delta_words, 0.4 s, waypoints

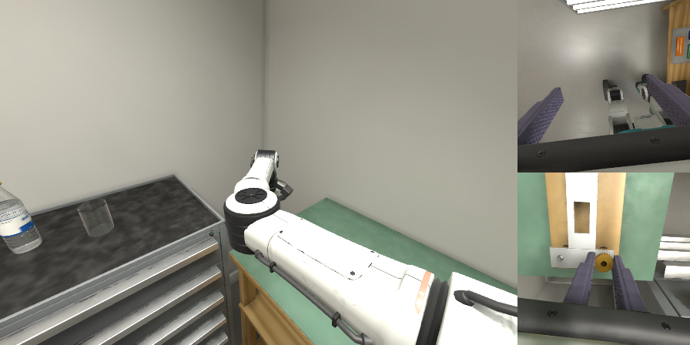R 21 490 575, 0 100 0, -83 0 -55, 26. L -343 241 64, 0 100 0, 77 0 64, 128. Base. Head -40 25. Camera 559, 0 42 91, 100 0 0

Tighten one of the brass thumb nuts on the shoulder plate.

R right 0 tipaway 0 open 15 B500500500
